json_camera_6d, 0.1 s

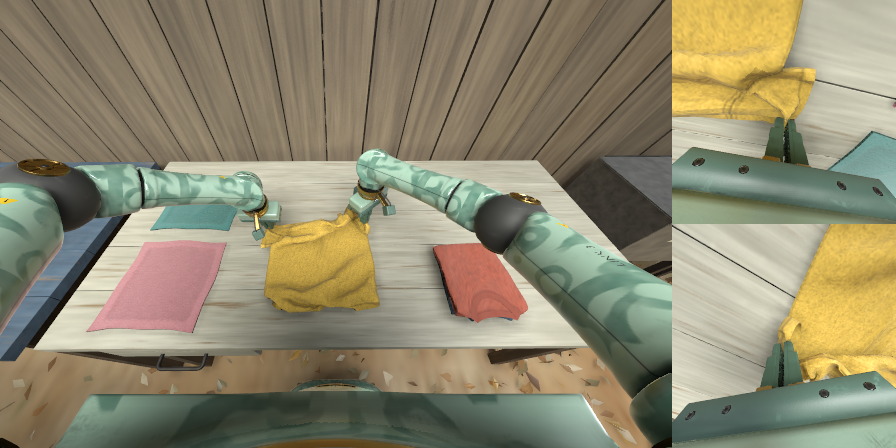R 90 -17 700, 0 58 82, -74 55 -39, 3. L -215 3 720, -1 39 92, -100 -1 -1, 4. Base. Head 0 52. Camera 1381, 0 -61 -79
{"right": {"position": [0.090, -0.017, 0.700], "rotation": [0.670, 0.608, -0.426, -0.742, 0.546, -0.389], "gripper": 0.003}, "left": {"position": [-0.215, 0.003, 0.720], "rotation": [-0.002, 0.921, -0.390, -1.000, -0.005, -0.007], "gripper": 0.004}, "base": [0.000, 0.000, 0.000], "head": [-0.001, 0.909]}

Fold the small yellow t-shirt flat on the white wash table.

{"right": {"position": [0.104, -0.022, 0.697], "rotation": [0.671, 0.615, -0.415, -0.742, 0.552, -0.381], "gripper": 0.000}, "left": {"position": [-0.215, 0.002, 0.720], "rotation": [-0.002, 0.921, -0.389, -1.000, -0.006, -0.007], "gripper": 0.006}, "base": [0.000, 0.000, 0.000], "head": [0.000, 0.909]}
